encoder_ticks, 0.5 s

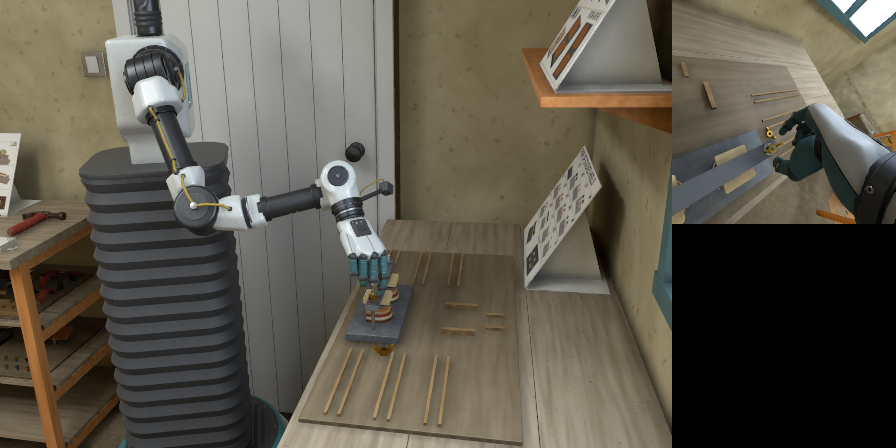R joints 13 31 87 -4 -87 67, 445 -523 932, 0 0 -100, 32 -95 0, 22, tips 11 22 124, 20 74 126, 7 43 74, -10 40 66, -21 39 60. Torso joints 440. Base. Camera 261 -1741 1486, 9 94 -32, 99 -11 -4
2197,2401,3043,2004,1058,2815,22,11,22,124,20,74,126,7,43,74,-10,40,66,-21,39,60,440,0,0,2048

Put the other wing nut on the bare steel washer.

2113,2577,3118,2269,1216,2607,32,15,14,124,16,80,125,7,43,74,-10,40,66,-21,39,59,440,0,0,2048
